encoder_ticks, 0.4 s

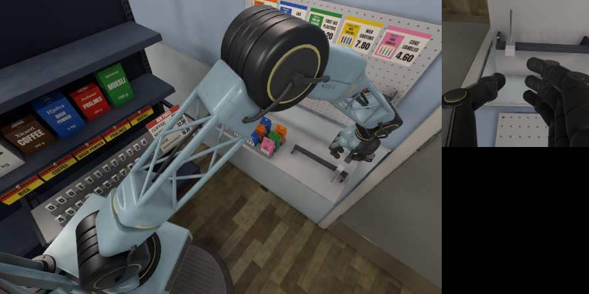R joints 42 42 -6 87 22 35 -130, 672 -570 162, 32 -11 -94, 37 93 1, 31, tips 0 -28 176, 30 26 178, 0 26 178, -30 25 178. Torso joints 543. Base. Camera 43 -285 835, 57 24 -78, 35 -94 -4
2526,2528,1985,3039,2293,2444,572,31,0,-28,176,30,26,178,0,26,178,-30,25,178,543,0,0,2048

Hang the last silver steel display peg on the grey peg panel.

2542,2568,2000,3048,2308,2394,543,30,0,-28,176,30,26,178,0,26,178,-30,25,178,543,0,0,2048
